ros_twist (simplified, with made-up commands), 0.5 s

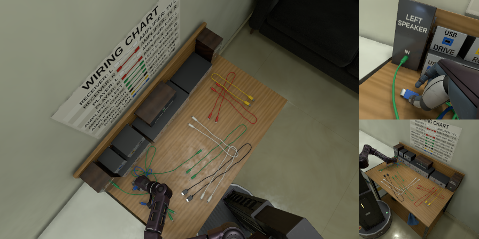R 300 -560 29, 49 -11 -86, 14 -97 21, 9, tips 12 24 104, 13 55 106, 5 36 62, -8 34 56, -17 33 50. Base. Camera 81 -462 1240, -15 -19 -97, -79 62 0

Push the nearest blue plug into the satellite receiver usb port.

twist: {linear: {x: -0.002, y: 0.003, z: 0.013}, angular: {x: -0.58, y: 0.00, z: -0.11}}
gripper: {position: 0.009}
thumb: {thumb_x: 0.000, thumb_y: 0.000, thumb_z: 0.000}
index: {index_x: 0.000, index_y: 0.000, index_z: 0.000}
middle: {middle_x: 0.000, middle_y: 0.000, middle_z: 0.000}
ring: {ring_x: 0.000, ring_y: 0.000, ring_z: 0.000}
little: {little_x: 0.000, little_y: 0.000, little_z: 0.000}
cmd_vel: {linear: {x: 0.000, y: 0.000}, angular: {z: 0.000}}
